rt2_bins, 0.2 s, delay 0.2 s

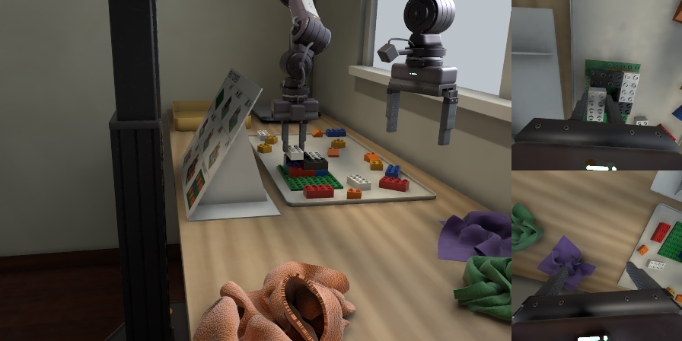R 415 -373 195, 0 0 -100, -39 92 1, 110. L 275 -6 79, 0 0 -100, 100 -3 0, 30. Base. Camera -33 -1217 394, 16 94 -29, 99 -17 1

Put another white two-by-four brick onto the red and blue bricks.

0 128 128 128 128 128 128 0 127 127 126 128 128 128 254 128 128 128
